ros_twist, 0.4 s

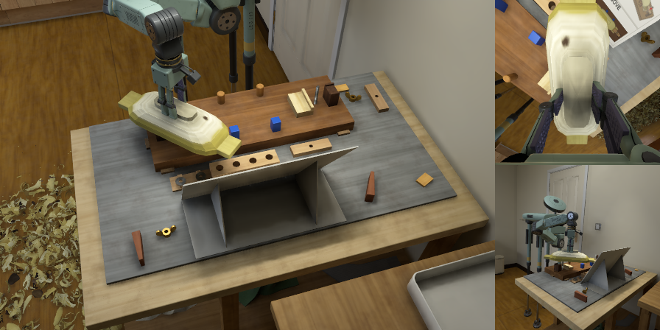R 657 -228 229, 0 0 -100, 68 -73 0, 45. Base. Camera 1603 -308 1120, -61 18 -78, 28 96 1

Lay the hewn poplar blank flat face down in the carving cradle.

twist: {linear: {x: -0.036, y: 0.197, z: 0.000}, angular: {x: -0.01, y: 0.01, z: 0.74}}
gripper: {position: 0.032}
cmd_vel: {linear: {x: 0.000, y: 0.000}, angular: {z: 0.000}}
